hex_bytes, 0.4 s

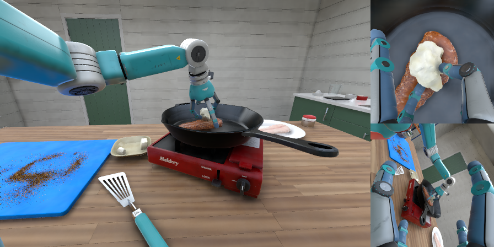R 223 -25 -9, -73 7 68, 64 -31 71, 126, tips 0 -73 123, 72 0 123, 0 72 123, -72 0 123. L 77 156 534, 25 92 29, 93 -31 20, 33, tips 0 23 123, 86 0 117, 0 -24 123, -84 0 117. Camera 1269, 0 34 94, 100 0 0

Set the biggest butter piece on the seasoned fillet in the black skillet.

80080080080080080000080080080080080080080080080080080080082C7F77FD800800800DAC8007E67F17EF80080680083A7EB81D80080E
